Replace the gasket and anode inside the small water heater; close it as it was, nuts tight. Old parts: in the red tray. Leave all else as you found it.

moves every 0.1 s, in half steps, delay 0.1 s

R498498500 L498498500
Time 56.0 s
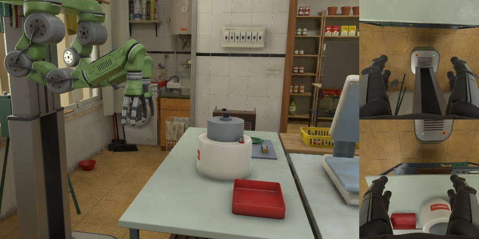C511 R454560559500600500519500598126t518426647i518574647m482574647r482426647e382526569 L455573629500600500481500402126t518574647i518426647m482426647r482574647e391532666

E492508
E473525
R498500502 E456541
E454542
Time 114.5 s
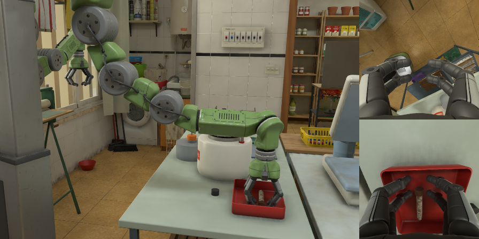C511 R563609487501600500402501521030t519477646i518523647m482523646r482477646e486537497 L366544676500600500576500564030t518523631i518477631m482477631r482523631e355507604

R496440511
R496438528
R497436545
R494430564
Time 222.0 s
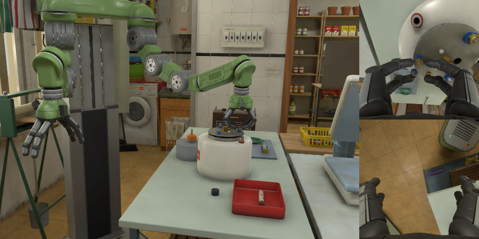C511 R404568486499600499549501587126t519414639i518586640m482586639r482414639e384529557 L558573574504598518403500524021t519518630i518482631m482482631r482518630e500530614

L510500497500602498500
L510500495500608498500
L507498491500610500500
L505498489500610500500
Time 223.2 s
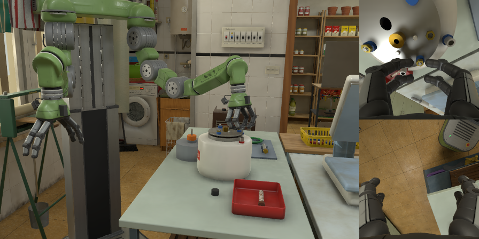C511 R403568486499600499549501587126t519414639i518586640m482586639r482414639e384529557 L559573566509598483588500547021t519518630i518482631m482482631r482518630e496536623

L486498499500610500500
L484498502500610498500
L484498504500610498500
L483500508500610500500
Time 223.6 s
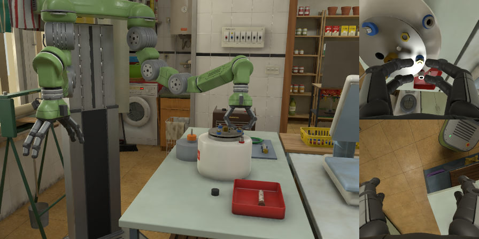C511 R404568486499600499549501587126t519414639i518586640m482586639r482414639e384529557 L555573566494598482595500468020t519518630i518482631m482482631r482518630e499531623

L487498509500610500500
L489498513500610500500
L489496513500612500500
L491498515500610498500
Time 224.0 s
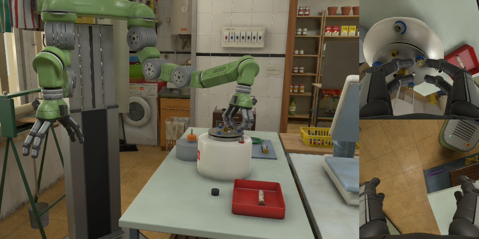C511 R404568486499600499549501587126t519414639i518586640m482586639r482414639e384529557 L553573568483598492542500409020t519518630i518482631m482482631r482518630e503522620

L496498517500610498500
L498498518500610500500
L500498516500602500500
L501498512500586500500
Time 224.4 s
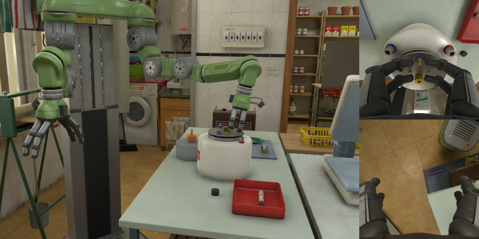C511 R404568486499600499549501587126t519414639i518586640m482586639r482414639e384529557 L553573572482598506465500406020t519518630i518482631m482482631r482518630e503513617

L503498510500560500500e501488490
L501498506500530500500e501498494
hold
hold
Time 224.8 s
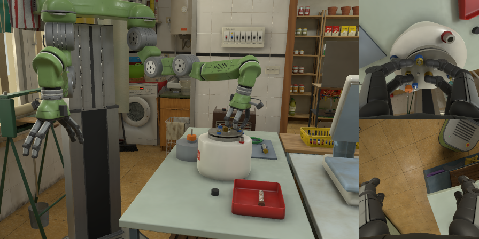C511 R403568486499600499549501587126t519414639i518586640m482586639r482414639e384529557 L553573573485598511440500420020t519518630i518482631m482482631r482518630e503512616

hold
L498498502t500495500i500505500m500505500r500495500
hold
Li500505500m500505500
Lt500497501i500505500m500505500r500495501
Li500502500m500505500
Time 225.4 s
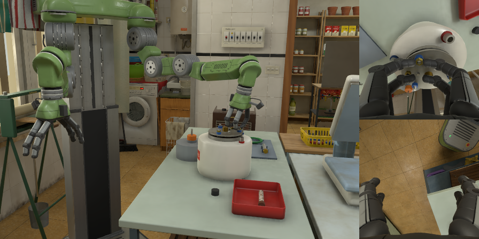C511 R404568486499600499549501587126t519414639i518586640m482586639r482414639e384529557 L553573573485598511441500419011t519514630i518486631m482487631r482514630e503511615

Lt500502500i500500499m500505500r500495500
Li500500499m500505499r500494499
Lm500505500r500494500
Lt500499500m500502500r500497500
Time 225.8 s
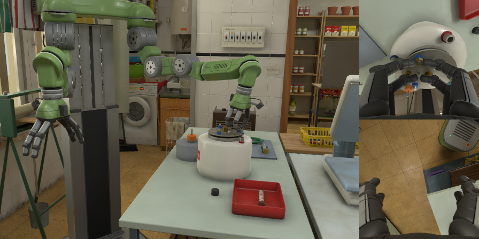C511 R404568486499600499549501587126t519414639i518586640m482586639r482414639e384529557 L553573573485598511441500419012t519515630i518486631m482492631r482508631e503511615

Lt500497499i500504498m500502498r500498498
Lt500495498i500507497m500505496r500495496
hold
L496498500500490500500t500496498i500507497m500506497r500495497
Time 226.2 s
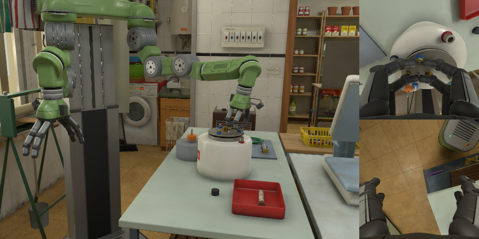C511 R404568486499600499549501587126t519414639i518586640m482586639r482414639e384529557 L553573573485598511441500419009t519513630i518488630m482494630r482506630e503511616

L496498498500468500500
L493498495500442500500
L493498491500414500500
L495498488500396500500
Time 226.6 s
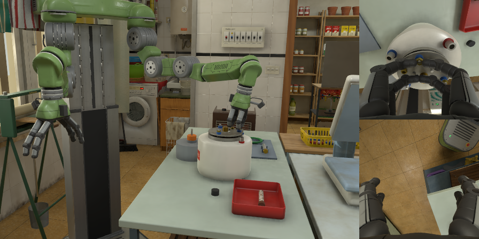C511 R404568486499600499549501587126t519414639i518586640m482586639r482414639e384529557 L553573571481598504478500403008t519512630i518488630m482494630r482506630e504515617

L499498488500392500500
L501500490500390500500
L505500489500390500500
L507500491500390500500
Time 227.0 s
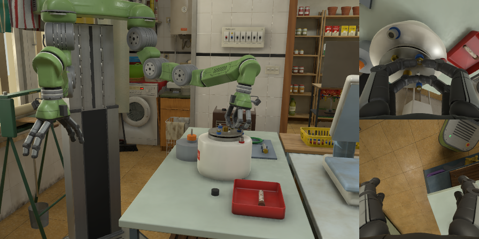C511 R403568486499600499549501587126t519414639i518586640m482586639r482414639e384529557 L553573568483598491547500412008t519513630i518489630m482494630r482506630e503523619

L509500493498390500500
L512500497498390500500
L512500499500390500500
L512500503500390500500
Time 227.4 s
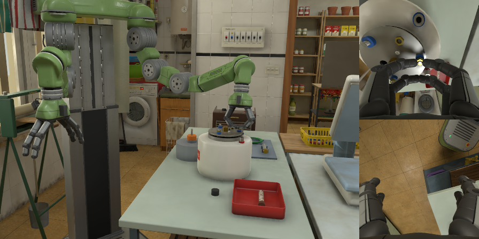C511 R403568486499600499549501587126t519414639i518586640m482586639r482414639e384529557 L556572566495598481596500473008t519513630i518489630m482494630r482506630e500532622

L513500505500390500500
L513500509500388502500
L511500511500388500500
L509500513500390500500
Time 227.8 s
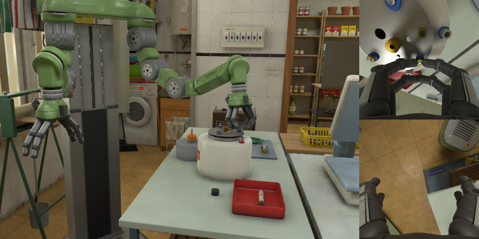C511 R403568486499600499549501587126t519414639i518586640m482586639r482414639e384529557 L560572567512598485580500560008t519513630i518489630m482494630r482506630e496538622

L507500513500390500500
L506502516500390500500
L504500518500390500500
L502500518500388500500
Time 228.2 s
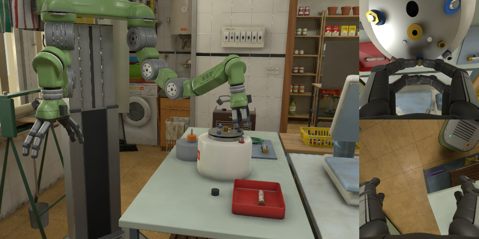C511 R403568486499600499549501587126t519414639i518586640m482586639r482414639e384529557 L561572569519598498512500599008t519512630i518488630m482494630r482506630e495538619

L498500518500390500500
L494500519500390500500
L492500517500390500500
L490500517500390500500t499497499
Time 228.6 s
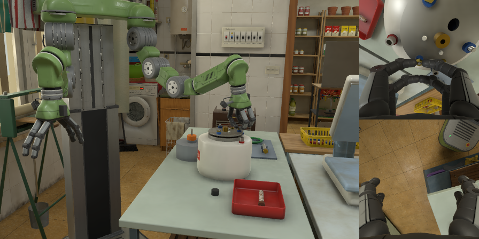C511 R403568486499600499549501587126t519414639i518586640m482586639r482414639e384529557 L560572573515598512435500576008t519512630i518488630m482494630r482506630e497534616

L488500515500390500500
L487500513500398500500
L487500509500414500500
L491500509500442502500
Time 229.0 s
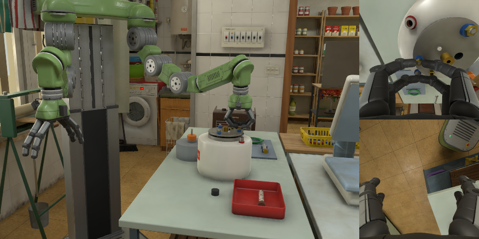C511 R403568486499600499549501587126t519414639i518586640m482586639r482414639e384529557 L558572574503598519401501513008t518511630i518488630m482494630r482506630e500530613

L493500509500472502500
hold
L497502506
hold
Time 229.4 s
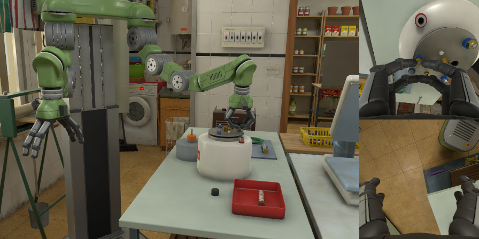C511 R403568486499600499549501587126t519414639i518586640m482586639r482414639e384529557 L557572574500598519400500500008t518511630i518488630m482494630r482506630e501529613

hold
L498498504500500500500
hold
hold
hold
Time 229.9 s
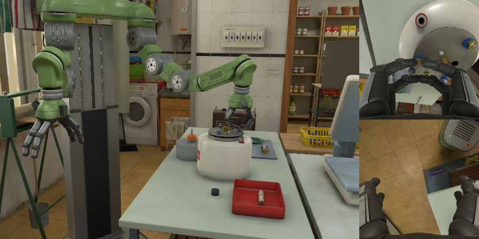C511 R403568486499600499549501587126t519414639i518586640m482586639r482414639e384529557 L557572574500598519400500500008t518512630i518488630m482494630r482506630e501529613

L498498504500500500500
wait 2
Li499507496
Lt500498499i500506497m500503498r500497498
Lt500499499i500502499m500501499r500500499
Lt500501500i500499500m500498500r500501500
Lt500501500i500498500m500498500r500502500
Lt500502500i500497500m500497500r500503500
Lt500503500i500497500m500497500r500503500
Lt500506500i500494500m500493500r500507500
Lt500504500i500496500m500491500r500509500
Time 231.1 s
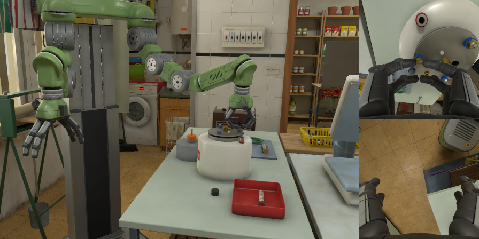C511 R404568486499600499549501587126t519414639i518586640m482586639r482414639e384529557 L557572575500598519400500500013t518515630i518485630m482491630r482510630e501529613

L496496502m500493501r500507501
Lt500500501
L496498502500504500500m500498501
L500500504500524500500
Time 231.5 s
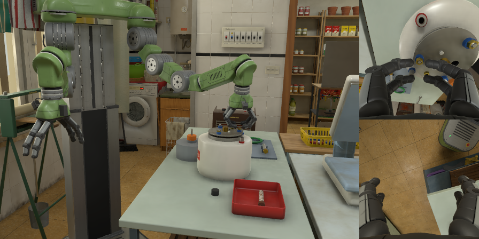C511 R404568486499600499549501587126t519414639i518586640m482586639r482414639e384529557 L557572574500598519400500500020t518518630i518482630m482483630r482517631e501529613

L502502504500550500500
L506500501500578500500
L510498497500598500500
L510498495500606500500
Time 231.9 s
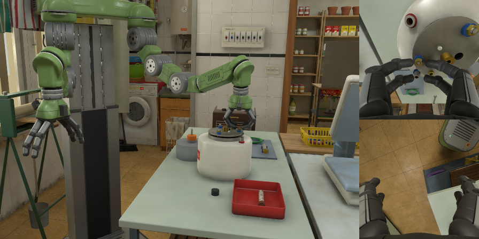C511 R404568486499600499549501587126t519414639i518586640m482586639r482414639e384529557 L559572574508598517409500543020t518518631i518482630m482482631r482518631e499532615

L507498493500610500500
L505498491500610500500
L505498489500608498500
L503498488500610498500
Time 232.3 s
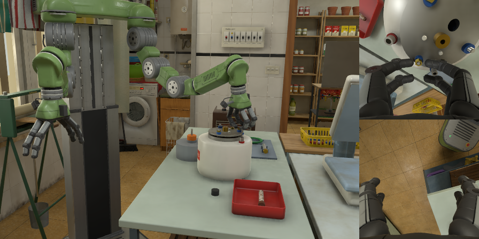C511 R403568486499600499549501587126t519414639i518586640m482586639r482414639e384529557 L561572572518598506468500595020t518518631i518482630m482482631r482518631e496537618

L499500488500610500500
L495498488500610500500
L493498489500610500500
L491498491500610500500
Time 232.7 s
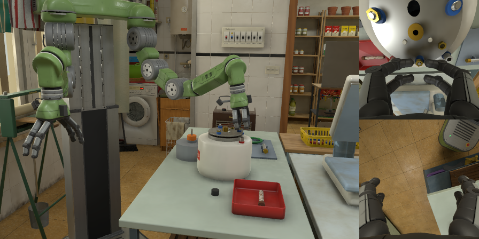C511 R404568486499600499549501587126t519414639i518586640m482586639r482414639e384529557 L561572568517598491547500588020t518518631i518482630m482482631r482518631e495538621

L487500493500610500500
L485500495500610500500
L486498497500610498500
L484498500500608500500
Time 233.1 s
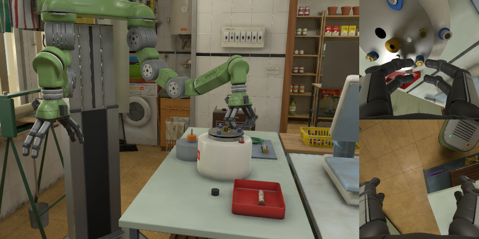C511 R404568486499600499549501587126t519414639i518586640m482586639r482414639e384529557 L558573566507598482594500535020t518518631i518482630m482482631r482518631e497537623

L484498504500610500500
L485496508500610500500
L485498510500610500500
L487498511500610498500
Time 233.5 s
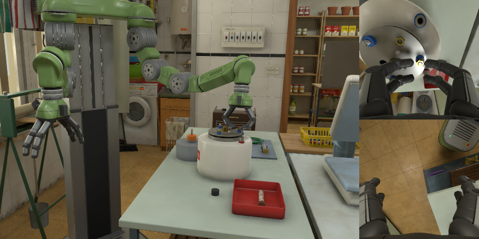C511 R404568486499600499549501587126t519414639i518586640m482586639r482414639e384529557 L555572566490598484586500448020t518518631i518482630m482482631r482518631e501529621

L489498513500612498500
L491496515500610500500
L493498515500610500500
L498498516500610500500
